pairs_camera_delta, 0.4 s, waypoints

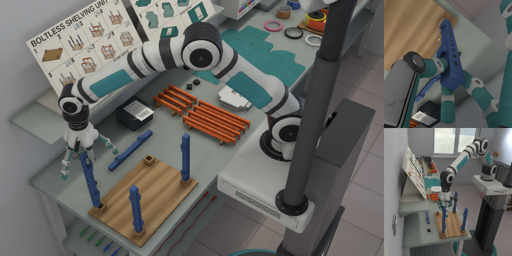R -341 96 1503, -1 72 70, -61 -56 57, 13, tips 0 -14 145, 89 -29 145, 10 14 146, -7 10 145, -90 -29 145. Base. Camera 1417, 1 -72 -70

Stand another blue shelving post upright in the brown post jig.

position x=+8 y=-4 z=+10 rotation rx=+0.0 ry=+1.7 rz=+1.4 grip=-4 thumb thumb_x=+3 thumb_y=+20 thumb_z=-14 index index_x=+0 index_y=+0 index_z=+0 middle middle_x=-25 middle_y=-29 middle_z=-33 ring ring_x=+14 ring_y=-2 ring_z=-6 little little_x=+0 little_y=+0 little_z=+0 | base forward=+0 left=+0 turn_left=+0.0
